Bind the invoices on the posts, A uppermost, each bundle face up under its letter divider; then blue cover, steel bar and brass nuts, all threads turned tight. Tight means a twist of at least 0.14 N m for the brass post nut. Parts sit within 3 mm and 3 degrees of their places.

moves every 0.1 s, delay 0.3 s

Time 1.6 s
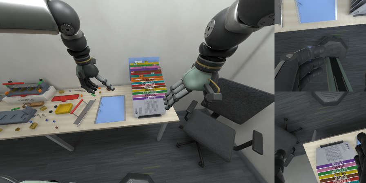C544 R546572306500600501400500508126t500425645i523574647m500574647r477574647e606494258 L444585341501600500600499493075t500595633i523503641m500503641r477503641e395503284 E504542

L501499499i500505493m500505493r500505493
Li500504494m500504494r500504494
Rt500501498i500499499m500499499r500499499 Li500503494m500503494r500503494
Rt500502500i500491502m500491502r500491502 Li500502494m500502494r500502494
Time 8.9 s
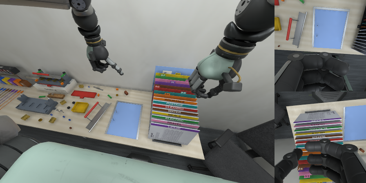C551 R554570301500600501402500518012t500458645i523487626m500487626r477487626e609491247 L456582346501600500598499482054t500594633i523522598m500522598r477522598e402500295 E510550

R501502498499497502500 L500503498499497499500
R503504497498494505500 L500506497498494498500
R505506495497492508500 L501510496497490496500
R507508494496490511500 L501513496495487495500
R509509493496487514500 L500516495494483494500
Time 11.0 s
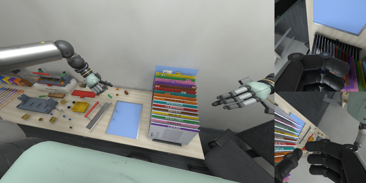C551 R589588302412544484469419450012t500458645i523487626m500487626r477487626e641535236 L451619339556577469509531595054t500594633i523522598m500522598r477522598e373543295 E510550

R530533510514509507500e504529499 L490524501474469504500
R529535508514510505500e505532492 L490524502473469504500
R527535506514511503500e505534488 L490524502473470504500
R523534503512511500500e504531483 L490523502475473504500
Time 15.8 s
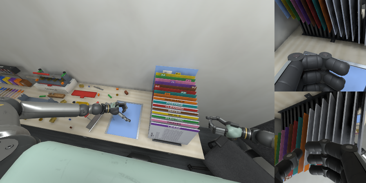C551 R615654306427545551442499418012t500458645i523487626m500487626r477487626e644564214 L484665341586542528519525405054t500594633i523522598m500522598r477522598e371582290 E510550

L532513502503495496500
L522509499
L512506497501498499500
L505502498
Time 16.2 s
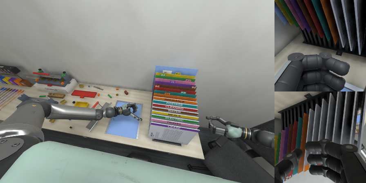C551 R615655305427545551442499418012t500458645i523487626m500487626r477487626e644564214 L503672345587534536528528408054t500594633i523522598m500522598r477522598e385597298 E510550

hold
hold
hold
hold
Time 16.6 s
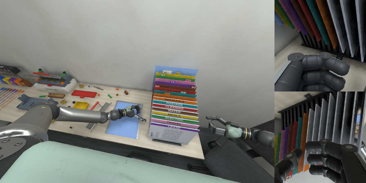C551 R615654306427545551443499418012t500458645i523487626m500487626r477487626e644563214 L508675345586532539531528409054t500594633i523522598m500522598r477522598e391603299 E510550

hold
L498499500
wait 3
R496499500 L502499498501498500500
R493499502 L505498496502497500500
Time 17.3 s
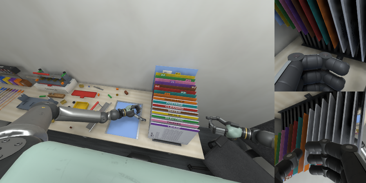C551 R615655306427545551443499418012t500458645i523487626m500487626r477487626e644564214 L508675345586532539531528409054t500594633i523522598m500522598r477522598e391603299 E510550

R489499504 L510497493502496500500
R485500505 L515497492503494500500
R483500504 L519497492503495501500
R484499503 L520498493502496501500e516511503
R484499503 L521497494502497500500e517511504
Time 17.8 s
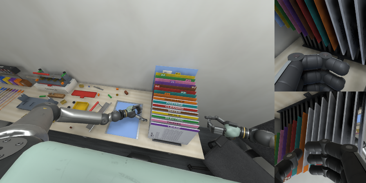C551 R613655307427545551443499418012t500458645i523487626m500487626r477487626e644564214 L511674344584531543534530411054t500594633i523522598m500522598r477522598e392605298 E510550

R485499503 L519498495501498500500e515510503
R485498502 L514499495501498500500e512508501
R487498501 L508499496
R490499500 L503499498
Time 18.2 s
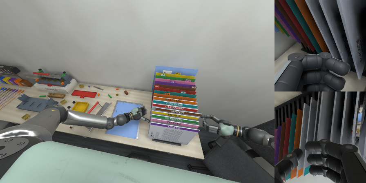C551 R606655309427545551443499418012t500458645i523487626m500487626r477487626e644565215 L520673341581530550540534415054t500594633i523522598m500522598r477522598e398610299 E510550

R493500500 Lt500501500
R496499500
L499499499
Lt500499501
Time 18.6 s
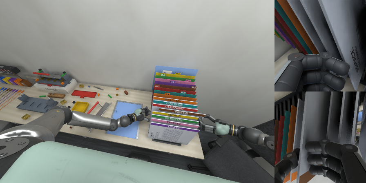C551 R601655310427545551443499418012t500458645i523487626m500487626r477487626e644565215 L524673340580530551541534416054t500594633i523522598m500522598r477522598e402613299 E510550

Lt500498500
Lt500499499
Lt500501498
Lt500500499
Lt500498501
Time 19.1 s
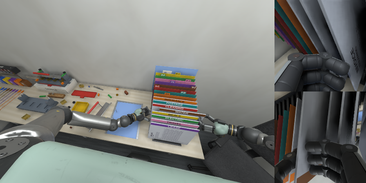C551 R600655310427545551443499418012t500458645i523487626m500487626r477487626e644565215 L524673340580530551541534416055t500594634i523522598m500522598r477522598e402613299 E510550

Lt500495503
Lt500493505
R497499499 Lt500492507
R496499500 Lt500491507
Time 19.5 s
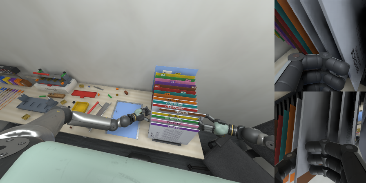C551 R600655310427545551443499418012t500458645i523487626m500487626r477487626e644565215 L524673340580530551541534416053t500593633i523522598m500522598r477522598e402613299 E510550

R496499500 Lt500492506
R496499500 Lt500494504
Lt500501499
Rr500500501 Lt500508493
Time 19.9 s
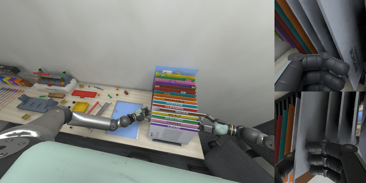C551 R599655310427545551443499418012t500458645i523487626m500487626r477487626e644565216 L524673340581530551541534415049t500588637i523522598m500522598r477522598e402613299 E510550

Lt500515487
Lt500513490
Rr500500501 Lt500506496
Lt500501500
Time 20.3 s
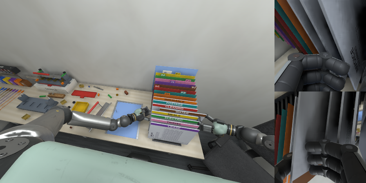C551 R599655310427545551443499418012t500458645i523487626m500487626r477487626e644565216 L524673340580530551541534415048t500587638i523522598m500522598r477522598e401613299 E510550

Lt500496504
Rr500501500 Lt500492506
Rr500501499 Lt500490507
Lt500495503
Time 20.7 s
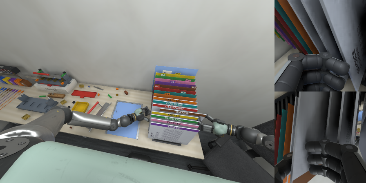C551 R599655310427545551443499418012t500458645i523487626m500487626r477487627e644565215 L524673340580530552541534416057t500597631i523522598m500522598r477522598e402613299 E510550

Lt500502499
Lt500505496
Rt500519500 Lt500505496
Rt500522500
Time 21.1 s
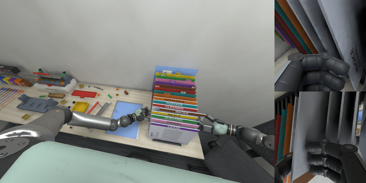C551 R599655310427545551443499418012t500458645i523487626m500487626r477487626e644565216 L524673340580530551541534416050t500590636i523522598m500522598r477522598e402613299 E510550

Rt500527495
Rt500527492
Rt500529488m500498499r500498500 Lt500500501
Rt500529486i500496499m500496499r500495500 Lt500499502
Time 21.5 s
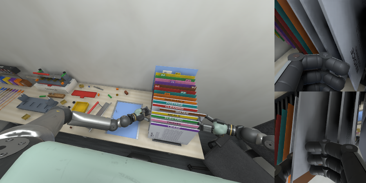C551 R599655310427545551443499418001t500469646i523487626m500487626r477487626e644565216 L524673340580530551541534416054t500594633i523522598m500522598r477522598e402613299 E510550

Rt500530484i500494498m500493498r500493499 Lt500497502
Rt500530483i500491497m500491497r500492499
Ri500492498m500491498 Lt500499500
Ri500492498r500492499 Lt500500499
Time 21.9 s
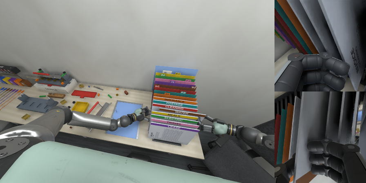C551 R599655310426545550443499418000t500476644i523490627m500490627r477490627e644565216 L524673340580530551541534416055t500595633i523522598m500522598r477522598e402613299 E510550

Lt500500499
Lt500500499
Lt500500499
R500497501500502498500 L496500499
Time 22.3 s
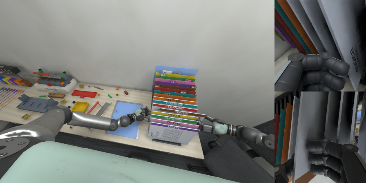C551 R599655310426545550444499417000t500475644i523488627m500488627r477488627e644565216 L524673340580530551541534416052t500592635i523522598m500522598r477522598e402613299 E510550

R500493502500501496500 L490500500t500499501
R500484504499499493500 L479499502t500498503
R500475505498498489500 L468498504t500497504
R500469506497497487500 L459497505499501500500t500501500
